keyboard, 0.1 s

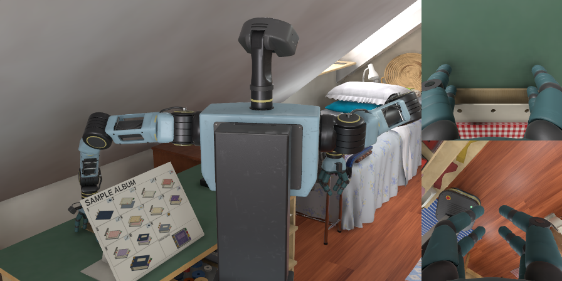R 438 708 1647, 0 100 0, 98 0 19, 20, tips 19 -18 131, 19 18 131, -19 18 131, -19 -18 131. L -473 831 1597, -5 100 -6, -78 0 63, 112, tips 19 66 131, 19 -66 131, -19 -66 131, -19 66 131. Base. Camera 850, -1 29 96, 100 3 0

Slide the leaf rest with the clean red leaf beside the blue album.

B 1 0 0.0
